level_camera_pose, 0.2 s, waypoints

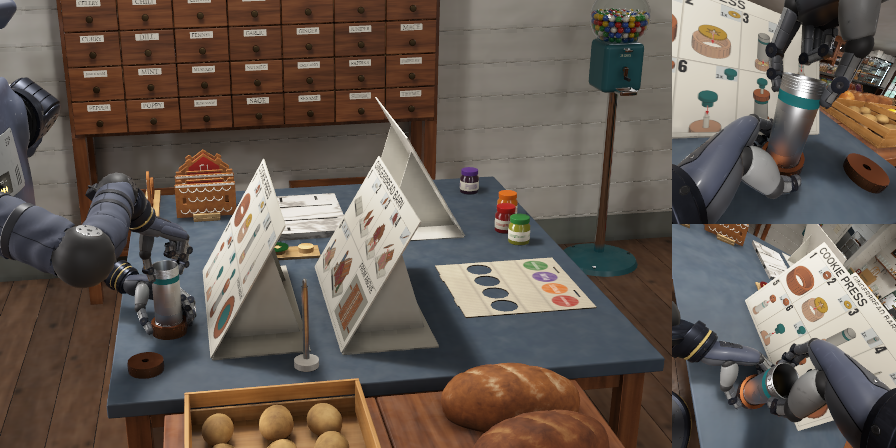R -347 777 1771, 0 100 -1, 66 0 75, 47, tips 16 15 124, 24 77 125, 6 77 125, -10 42 56, -22 42 51. L -352 888 1768, 31 58 -76, -95 24 -20, 66, tips 16 -13 124, 21 -98 126, 3 -90 126, -13 -86 121, -26 -84 109. Camera 1731, 0 36 93, 100 1 0
R413694693500600499566500575047t500500500i500500500m500500500r500500500l500500500 L412722692531558424405524480066t500500500i500500500m500500500r500500500l500500500

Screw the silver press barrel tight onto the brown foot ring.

R413694693501600500593499537032t502519497i499491499m500491498l501500500 L412722692531558424405524480051t501473494i500501500m501517498r500507499l497501500
